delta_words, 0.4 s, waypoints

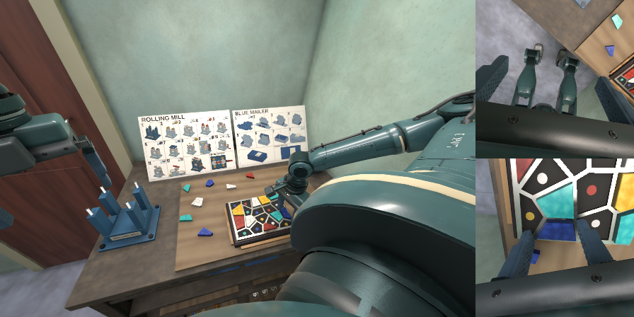R 172 472 347, 0 100 0, -52 0 85, 55. L -286 196 174, 0 100 0, 75 0 66, 110. Base. Head -41 35. Camera 532, 0 57 82, 100 0 0

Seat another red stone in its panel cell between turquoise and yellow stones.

R right 2 up 21 away 4 cw 3 L right 0 B500500500
